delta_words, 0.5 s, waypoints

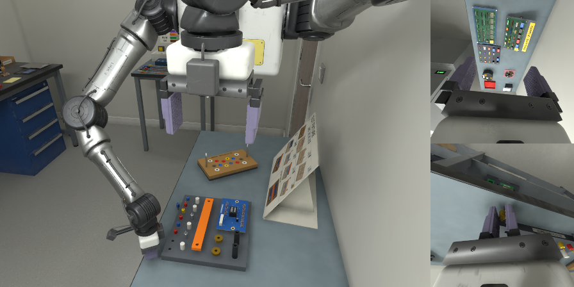R -200 749 630, 0 100 1, -35 0 94, 15. L -4 173 351, 0 100 0, 97 0 -24, 94. Base. Camera 779, 0 50 87, 100 0 0

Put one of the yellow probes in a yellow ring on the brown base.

R up 11 away 1 tipnear 1 close 9 L right 0 B500500500
